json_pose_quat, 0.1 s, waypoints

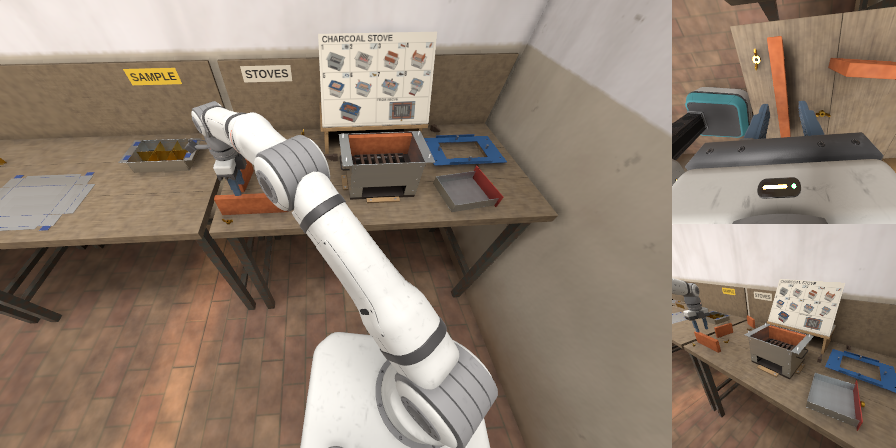R 557 523 119, 0 0 -100, 99 16 0, 42. Base. Camera -1 158 674, 62 6 -78, 10 -100 0
{"arm": {"position": [0.557, 0.523, 0.119], "rotation": [0.001, 0.649, 0.761, -0.002], "gripper": 0.042}, "base": [0.000, 0.000, 0.000]}

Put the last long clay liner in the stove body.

{"arm": {"position": [0.553, 0.528, 0.114], "rotation": [0.000, 0.649, 0.761, -0.001]}}
